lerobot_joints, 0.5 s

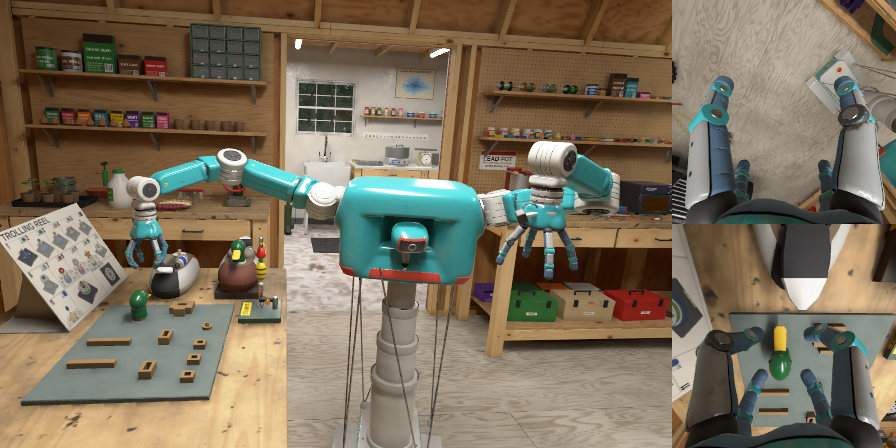R joints 52 111 -73 69 -62 78 90, 289 -744 149, 1 1 -100, 51 86 1, 61, tips 0 -37 123, 37 0 123, 0 37 123, -37 0 123. L joints 99 57 -66 81 -76 106 -42, 509 249 300, 1 0 -100, 0 -100 0, 126, tips 0 73 123, 73 0 123, 0 -73 123, -73 0 123. Torso joints 412. Base. Camera 1424 -66 569, -97 -11 -23, -13 99 4
{"right_j1.pos": 51.6, "right_j2.pos": 111.3, "right_j3.pos": -73.0, "right_j4.pos": 68.6, "right_j5.pos": -62.0, "right_j6.pos": 77.9, "right_j7.pos": 89.6, "right_grip.pos": 49, "right_thumb_x.pos": 0.0, "right_thumb_y.pos": -37.2, "right_thumb_z.pos": 122.8, "right_index_x.pos": 36.9, "right_index_y.pos": 0.0, "right_index_z.pos": 123.2, "right_middle_x.pos": 0.0, "right_middle_y.pos": 37.4, "right_middle_z.pos": 122.8, "right_ring_x.pos": -37.1, "right_ring_y.pos": 0.0, "right_ring_z.pos": 122.9, "left_j1.pos": 99.2, "left_j2.pos": 57.3, "left_j3.pos": -66.4, "left_j4.pos": 80.8, "left_j5.pos": -75.9, "left_j6.pos": 106.3, "left_j7.pos": -42.2, "left_grip.pos": 100, "left_thumb_x.pos": 0.0, "left_thumb_y.pos": 72.7, "left_thumb_z.pos": 123.1, "left_index_x.pos": 72.8, "left_index_y.pos": 0.0, "left_index_z.pos": 123.1, "left_middle_x.pos": 0.0, "left_middle_y.pos": -72.8, "left_middle_z.pos": 123.1, "left_ring_x.pos": -72.8, "left_ring_y.pos": 0.0, "left_ring_z.pos": 123.1, "t1.pos": 411.7, "forward.pos": 0.0, "left.pos": 0.0, "turn_left.pos": 0.0}

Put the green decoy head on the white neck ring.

{"right_j1.pos": 60.5, "right_j2.pos": 96.4, "right_j3.pos": -74.7, "right_j4.pos": 56.0, "right_j5.pos": -69.2, "right_j6.pos": 81.2, "right_j7.pos": 93.3, "right_grip.pos": 49, "right_thumb_x.pos": 0.0, "right_thumb_y.pos": -37.1, "right_thumb_z.pos": 122.8, "right_index_x.pos": 37.9, "right_index_y.pos": 0.0, "right_index_z.pos": 123.2, "right_middle_x.pos": 0.0, "right_middle_y.pos": 37.3, "right_middle_z.pos": 122.8, "right_ring_x.pos": -37.4, "right_ring_y.pos": 0.0, "right_ring_z.pos": 122.9, "left_j1.pos": 99.3, "left_j2.pos": 57.3, "left_j3.pos": -66.3, "left_j4.pos": 80.8, "left_j5.pos": -75.8, "left_j6.pos": 106.4, "left_j7.pos": -42.2, "left_grip.pos": 100, "left_thumb_x.pos": 0.0, "left_thumb_y.pos": 72.7, "left_thumb_z.pos": 123.1, "left_index_x.pos": 72.8, "left_index_y.pos": 0.0, "left_index_z.pos": 123.1, "left_middle_x.pos": 0.0, "left_middle_y.pos": -72.8, "left_middle_z.pos": 123.1, "left_ring_x.pos": -72.8, "left_ring_y.pos": 0.0, "left_ring_z.pos": 123.1, "t1.pos": 411.3, "forward.pos": 0.1, "left.pos": 0.0, "turn_left.pos": 0.0}
